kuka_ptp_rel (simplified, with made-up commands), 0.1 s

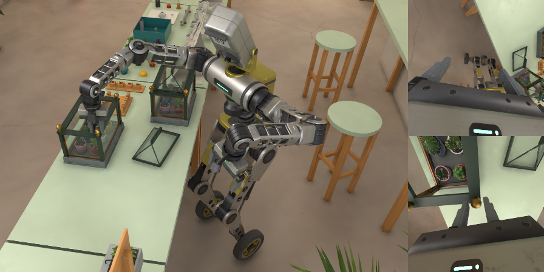R joints 106 28 -119 56 -67 81 150, 584 -250 219, 0 -1 -100, -80 60 -1, 33. L joints -35 117 51 84 -55 100 -162, 419 374 382, 0 -26 -97, 0 -97 26, 110. Torso joints 401. Base. Camera 1031 1019 1315, -48 -58 -66, -79 61 4

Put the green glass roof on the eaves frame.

R: PTP_REL {A1 1.21, A2 0.49, A3 0.64, A4 0.58, A5 0.25, A6 1.52, A7 -2.26}
L: PTP_REL {A1 -0.04, A2 0.06, A3 0.00, A4 -0.04, A5 0.02, A6 -0.02, A7 0.00}
